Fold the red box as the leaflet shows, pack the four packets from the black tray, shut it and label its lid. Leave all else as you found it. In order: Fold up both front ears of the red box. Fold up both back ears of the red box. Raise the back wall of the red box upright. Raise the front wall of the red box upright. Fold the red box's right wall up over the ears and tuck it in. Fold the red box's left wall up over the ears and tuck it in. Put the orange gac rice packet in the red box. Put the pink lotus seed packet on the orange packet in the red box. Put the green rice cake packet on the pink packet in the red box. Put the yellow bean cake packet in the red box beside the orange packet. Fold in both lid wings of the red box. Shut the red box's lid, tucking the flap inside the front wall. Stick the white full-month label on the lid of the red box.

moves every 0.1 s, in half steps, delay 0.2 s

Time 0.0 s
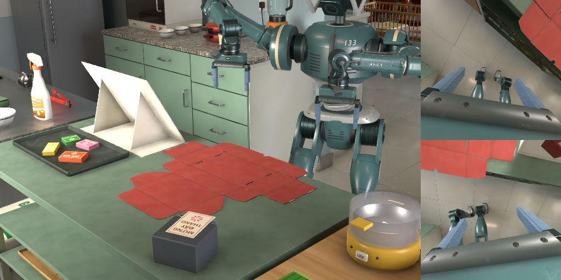C521 R510656768499600500409500541110e496592841 L593671701499600500409499541110e667626707

hold
B502502498
B508506493
B517511485
B526517477
B533522471
B540526465
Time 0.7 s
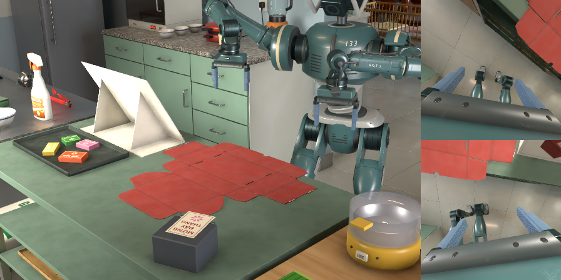C521 R509656765499600499411500545110e498592839 L589671695499600500411500545110e664626697

B545529461
B549532458
B551533455
B552533454
B551533455
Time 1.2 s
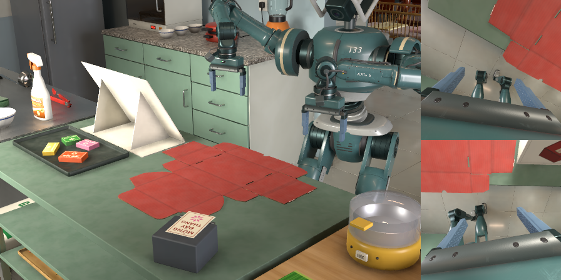C521 R505656752499600500419500558110e506592827 L574671671499600500418499558110e648626662

B550532456
B546530459
B540526465
B534522470
B527518476
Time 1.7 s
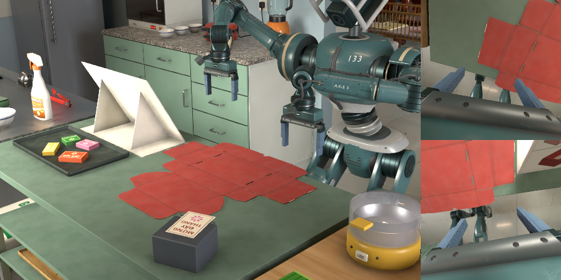C521 R499656740499600500429500570110e512592814 L554672649500600500428499570110e626626629

B519513482
B511507490
hold
hold
hold
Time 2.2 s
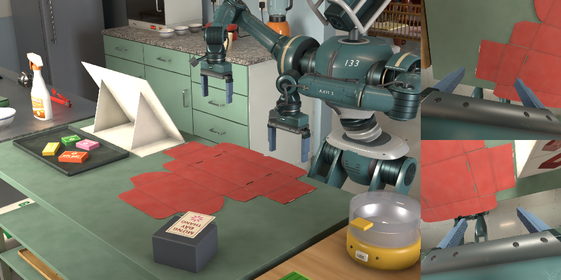C521 R496656736499600500433500574110e513592809 L546671642500600500433499574110e617626618

hold
hold
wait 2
R497500505500502500500
R492500512500504500500
R489498516500506502500e507502515
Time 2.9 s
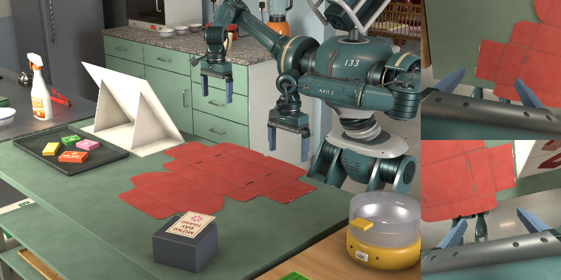C521 R496656737499600500433500574110e513592810 L546671642499600500433499574110e617626618

R485498521498508502500e511500518
R484500527498508502500e512504524
R482502534498510502500e513510528
R480502538498512502500e516512532
R481504540498514502500e516516534
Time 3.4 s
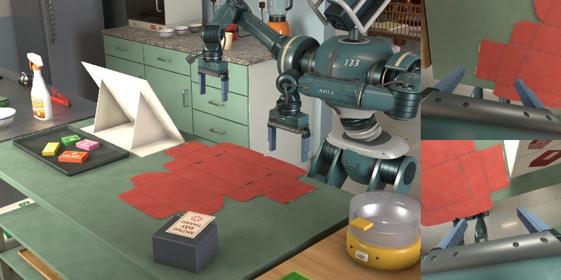C521 R493655742498600499438500578110e515593814 L546671642499600500432499574110e617626618

R481506542498514500500e514520536
R481510544498514500500e515524538
R485514543496514501500e517528538
R489518541496512499500e514534536
R490522538495512497500
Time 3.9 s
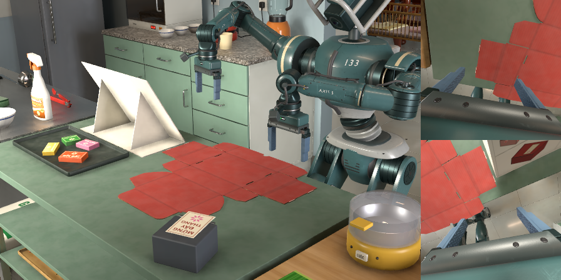C521 R488657754497600497449501586110e519598823 L546671642499600500433499574110e617626618

R494528534495510495500e509542529
R499532527495508495500e507546527
R500534520497506494500e502548522
R504536511497504494500e497550515
R507538503497502494500e494550511
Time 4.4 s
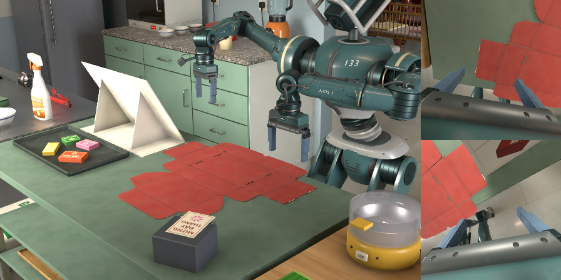C521 R486665763500600491458508590110e523612834 L546671642499600500433499574110e617626618

R507536495495498495500e491550506
R508536488497496494500e486550500
R509534484499494494500e483546495
R510532478499490496500e480542491
R512528474500490498500e477536486
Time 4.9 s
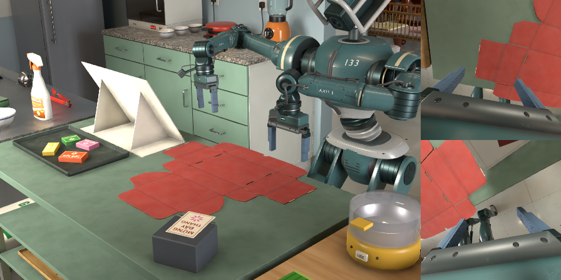C521 R488675762506599488457514589110e520625835 L546671642499600500433499574110e617626618

R511524472502488498500e476528482
R509522472502488500500e476522478
R507518472502488502500
R508514474505488503500
R506510477505486503500e478514478
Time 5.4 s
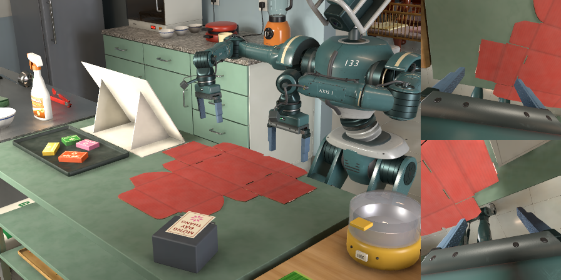C521 R490682755508599489449513585110e515631831 L546671642500600500432499574110e617626618

R504508479505488505500
R503506481505490505500e480508479
R501504484505490505500
R498500486505490507500
R500502490505492505500
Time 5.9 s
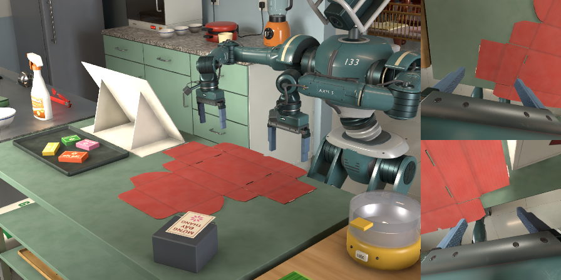C521 R491684749505600495438507578110e508636823 L546671642500600500433499574110e617625618

R500500490505494505500e488496488
R499500494505496505500
R497498494503496504500
hold
hold
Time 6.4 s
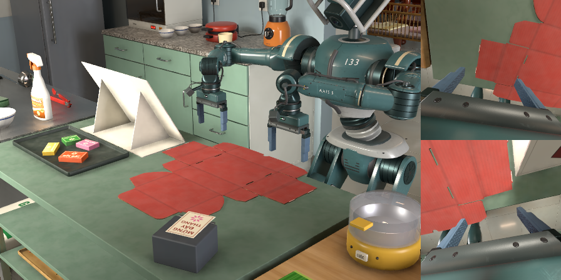C521 R491684746500600500434500575110e505636820 L546671642500600500433499574110e617625618

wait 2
L496502501
L492506499497502505500
L483512497495506509500
L475518496494508513500
L469522495491510516500
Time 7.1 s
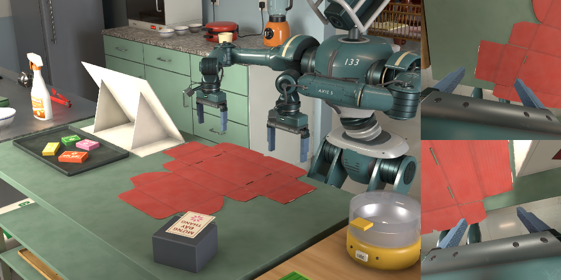C521 R491684746500600500433500575110e505636819 L545672642497600499433499575110e617626618

L460524495489514518500e498506500
L455526496488518522500e498506500
L447528499484522527500e498506500
L442528504483526529500e496512501
L437524509481532532500e496516501
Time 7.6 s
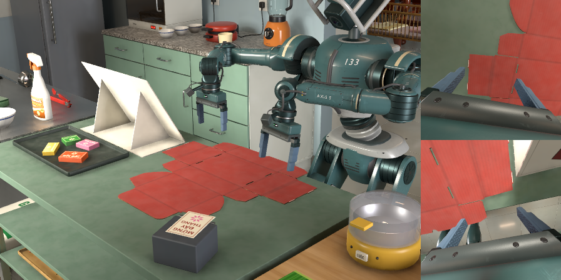C521 R491684746500600500433500575110e505636819 L535679641479597491444496583110e615628619

L433518514480538536500e498512500
L435512522478544538500e498514500
L435502532477550541500e496514501
Re500498498 L435492544473554543500e498516500
L438478553469560546500e500516502
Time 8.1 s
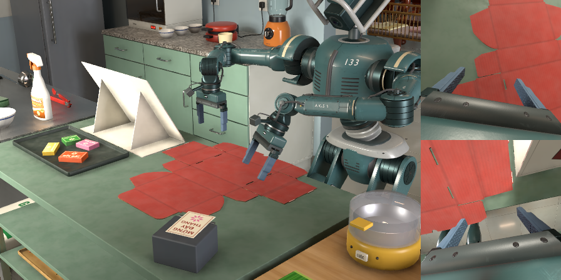C521 R491684746500600500433500575110e505636820 L517684646445583488478500597110e614632619

Re500500500 L444466563466566549500e502516500
L455450567462568551500e504514499
L468436573457570556500e511514496
L483426576452572559500e511512496
L501422573446570560500e517506493
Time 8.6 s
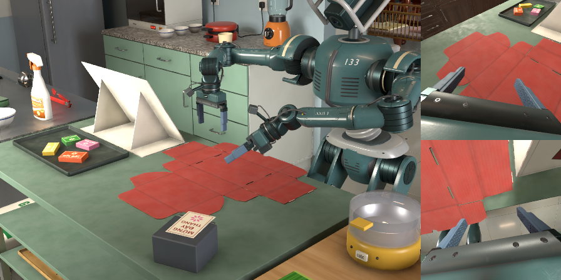C521 R491684746500600500433500575110e505636820 L502675662413548511529533590110e614636619

L517422572438572566500
L534428569431572569500
L555446568425570568500
L571468567419572569500
L584492564413576572500
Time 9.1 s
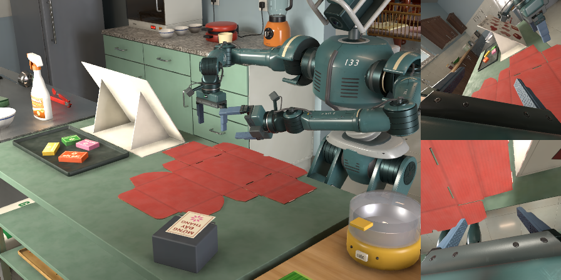C521 R491684746500600500433500575110e505636820 L505657679415516550536586535110e618637618

Re500498500 L595518556411578570500e513498496
L601540545409578571500
L603558531409582571500
L598568515412586566500
L589572499417586559500
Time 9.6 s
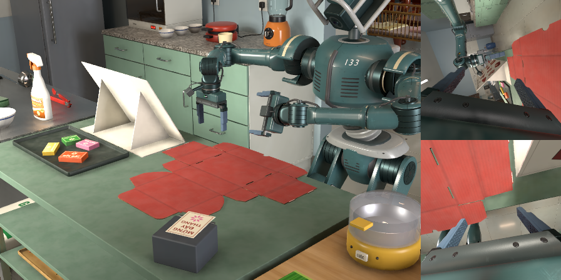C521 R491684746500600500433500575110e505636819 L531659695456531585458576451110e622634616

L578568482426582554500
L567562468433582546500e496488501
L558556457436580542500
L546546451443574534500
L539538446448570527500
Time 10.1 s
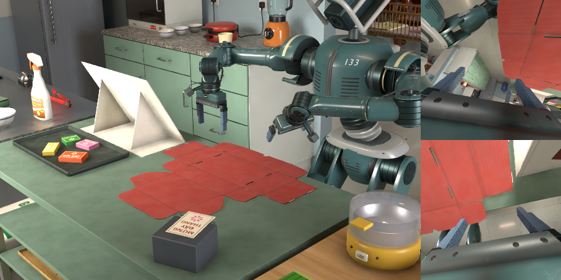C521 R491684746500600500433500575110e505635820 L553677691491575566402505480110e622629616

L529526444451564521500
L523520445454560516500e494484503
L517512448462552513500e496494503
L512506453467546510500
L509502458469540508500
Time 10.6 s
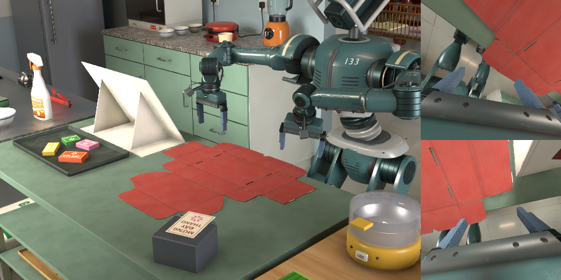C521 R491684746500600500433500575110e505636820 L562685677501596528411488544110e621625617

L506502466474532503500
L503500471480524501500e494498503
L502498477486518502500
L502498486490512502500
L501498494
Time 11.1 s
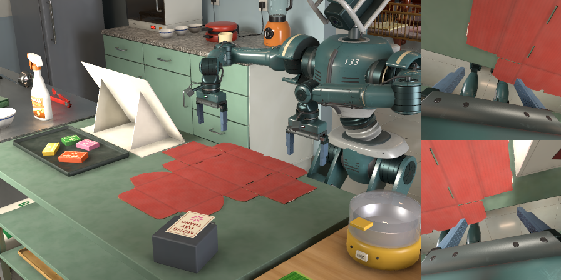C521 R491684746500600500433500575110e505636820 L563685667501600505428497570110e620622617

hold
L500500500500500500500
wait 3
R500502500 L500502500
R500502500500500500493 L500504500500500500493
R500504500 L500504500
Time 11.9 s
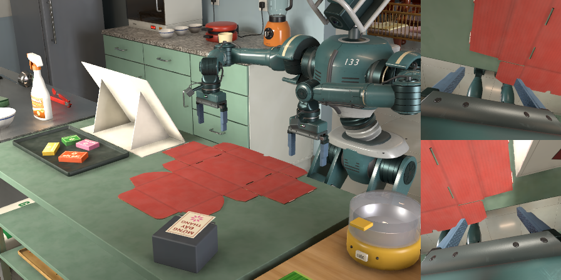C521 R491684746500600500433500575110e505636820 L563685665500600500432500574110e621622617

R500506500500500500481 L500506500500500500478
R500508500 L500506500
R500508500500500502475 L500506500500500500475
R500506500 L500508500
R500506500500500500474 L500508502500500500475
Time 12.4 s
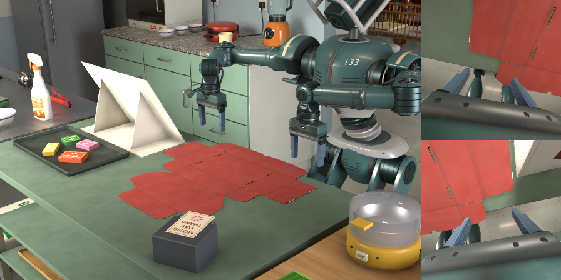C521 R491686746500600500433500575082e505636820 L563686665500600500432500574081e620623617

R500508500 L500508502
R500508500500500500474 L500508500500500500474
R500506500 L500508500
R500506500500498500475 L500506500500500500474
R500508500 L500506500
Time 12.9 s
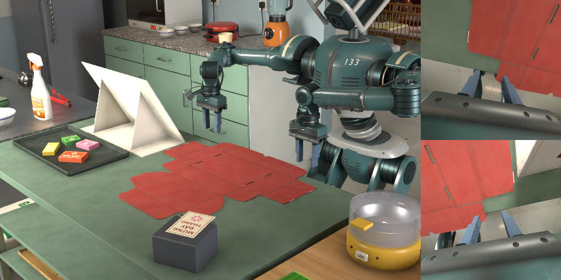C521 R491687746500600500433500575043e505637820 L563689665500600500432500574043e620624617

R500508500500500500474 L500506500500500500474
L500504500
R500502500 L500502500
L500502500
hold
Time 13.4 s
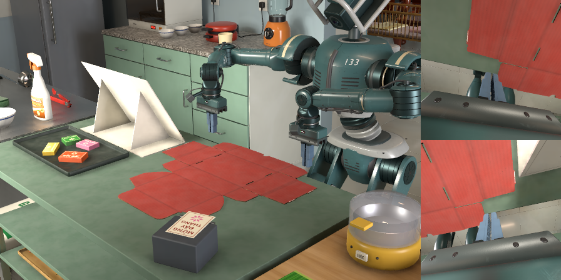C521 R491689746500600500433500574000e505637820 L563690665500600500432500574000e620625617

hold
hold
R500516500 L500516500
R500534500 L498534502
R502548502 L498546502
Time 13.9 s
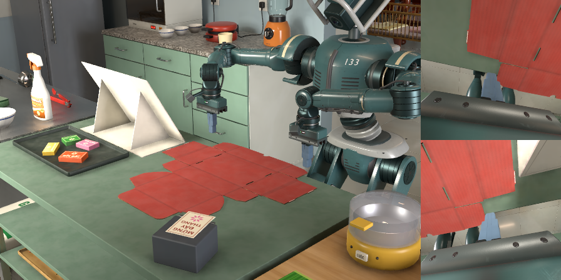C521 R491690746500600500433500574000e506637820 L563692665500600500432500574000e620625617

R502550502500502500500 L498548502
R502538500 L498538502
R502522498 L498524502
hold
R500506498
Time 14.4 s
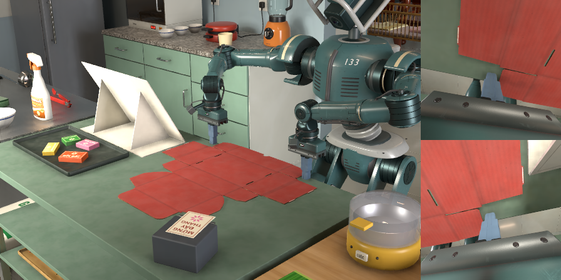C521 R492700746499600500434499575000e506639819 L563701666500600500432500574000e618631617

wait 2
R501506496 L496510503
R505506493 L493510507
R510506488 L488510512
R513506483 L484508515
R513506483 L484508515
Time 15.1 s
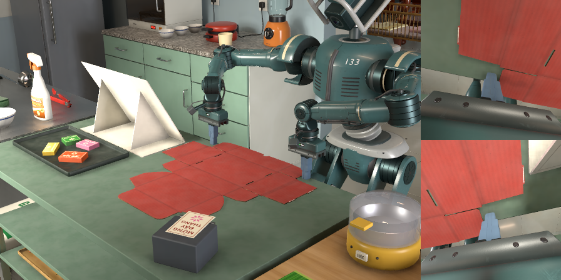C521 R492700746499600501434499575000e505639819 L563701666501600499432501574000e617630618

R515506483 L491508508
R520506476 L501506496
R525506469 L511506484
R537506455 L525506469
R544506448 L532506460
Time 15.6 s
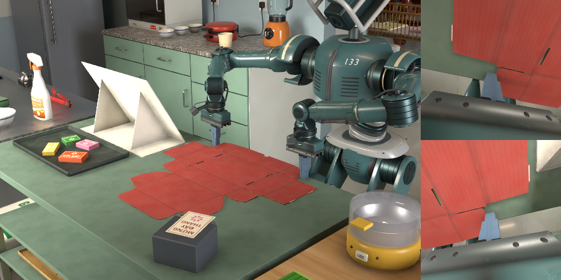C521 R494700743498600502435497576000e504640817 L562701667500600499433501574000e616631618

R545506445 L532506460
R546506447 L532506460
R548506447 L532506460
R548506447 L534506460e548494494
R545506445 L534506460
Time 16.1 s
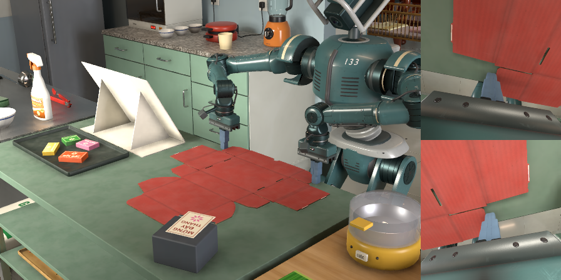C521 R502700733497600502434497575000e499645807 L570701656500600500432500574000e629631614

R546506447 L532504460
R544504448 L530504462
R540504452 L527504467
R534504464 L520504476
R526504473 L511504484
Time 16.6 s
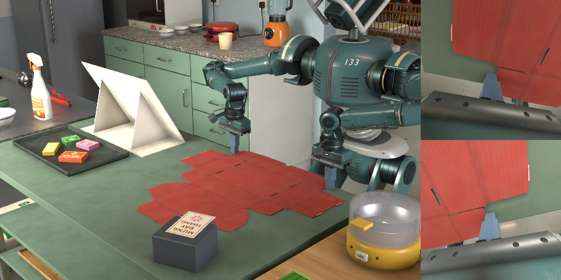C521 R510700722498600502434497575000e496649795 L579701645500600500432500574000e643630612

R519504480 L505504493
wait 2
R510502490
R508500490
R506492491
R506482491
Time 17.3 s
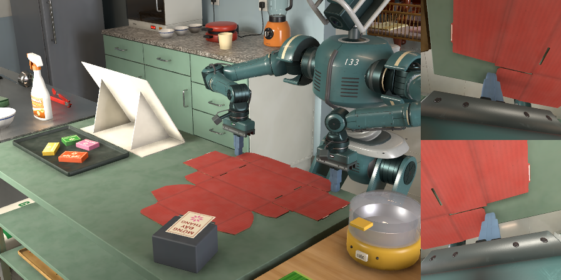C521 R513701719498600502434497575000e495651790 L581701642500600499432501574000e648630612

R508470490
R512464488
R519460480
R526460473
R536466463
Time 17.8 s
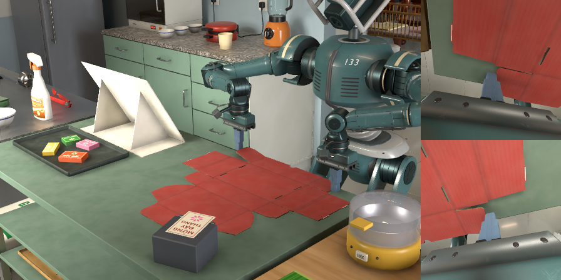C521 R514693717499600501434498575000e494648788 L581701642500600499432501574000e648630612

R543476454
R551492446495498495500
R553508444
R548512449493500493500
R544520452490500492500 L498504500
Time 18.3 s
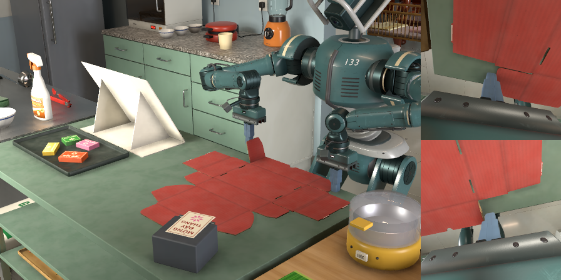C521 R523687707500600500433500575000e493648776 L581701642500600499432501574000e648630612

R537534459490500490500
R531542466490500490500
R521540478491500494500
R512536486493500495500
R507526493 L496504503
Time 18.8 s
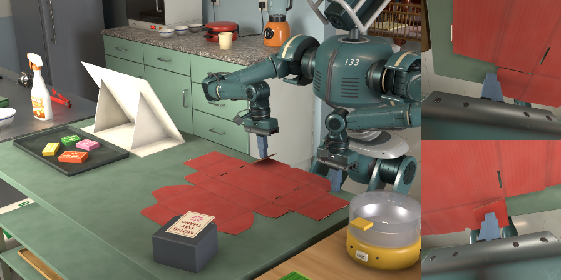C521 R533695696507599492434511574000e495654765 L581701642500600499432501574000e648630612

R502514498 L495504505
L490504510
L486502515
L483496517
L481488520
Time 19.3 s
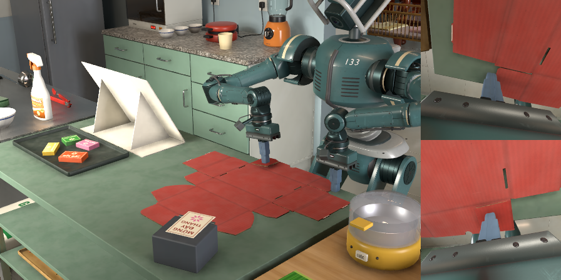C521 R534698695508599490434513574000e496657766 L581701642501600498432502573000e647630612

L483476517
R508512497 L483466517
L479460520
L476458525
L465462534
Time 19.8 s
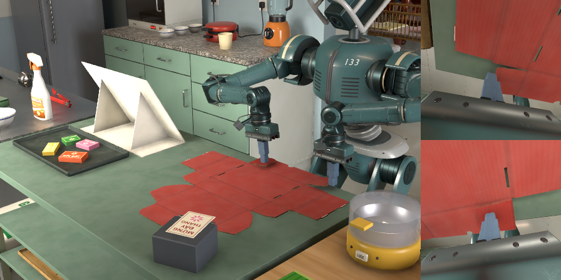C521 R533698695508599490434512574000e495657766 L579696645502600498432503573000e644628612

L457472544e452480504
L449488554e438486507
L448500552505500503500e435494509
R502512500 L452506549507500505500
L455516546510500508500
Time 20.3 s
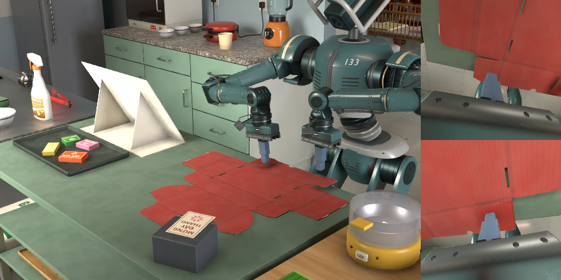C521 R534698695509599489434514574000e496657766 L569688656500600500432500574000e630623614

L461530541510500510500
L465540534510500510500
L476542525510500508500
L484538515507500507500
L493528505
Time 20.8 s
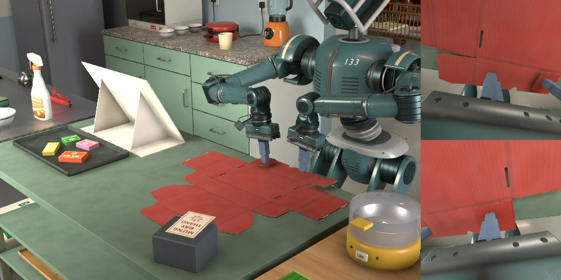C521 R534698695509599490434514574000e496657766 L559696667493599509433489573000e621629616

L496516501
hold
L500502500
hold
hold
L500492500
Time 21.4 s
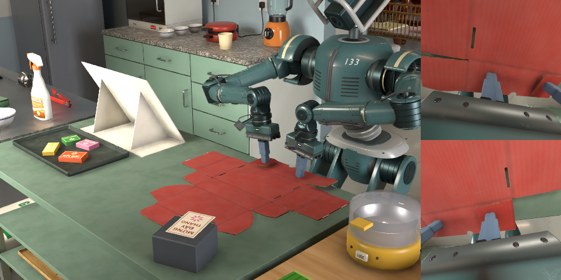C521 R534698695509599490434513574000e496657766 L558700668491599510433487573000e621632616

L502480498
L508472488
L519470478498500498500
L538480461495500495500
L553490444495500493500
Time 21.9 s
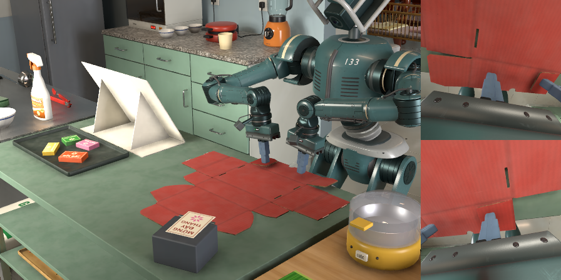C521 R534698695509599490434514574000e496657766 L560694666491599509433487573000e624629615

L560496437495498493500e571486490
L560498437493498493500
L562498434493500493500
L560502437493500493500
L545514454495500495500
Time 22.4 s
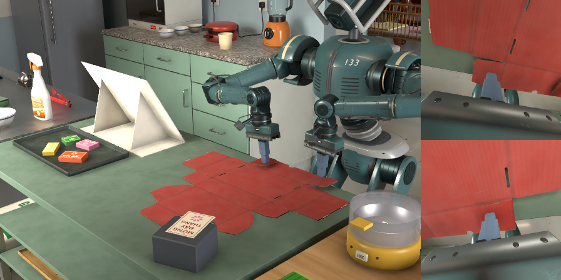C521 R534698695509599489434514574000e496657766 L574693651497600504432495573000e639626613

L527528471495500495500
L512538486
L501538496
L498528500
L498518500
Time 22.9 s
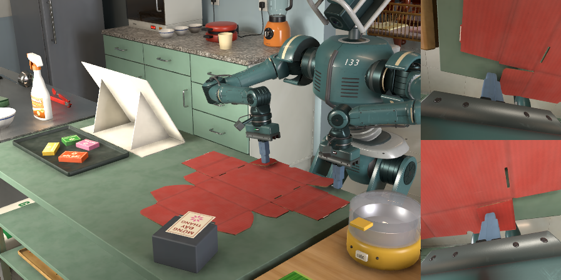C521 R534698695509599489434514574000e496657766 L583699642500600500432500573000e650629613

L498508500
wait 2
L494508503
L493508507
L488508512
L483508517
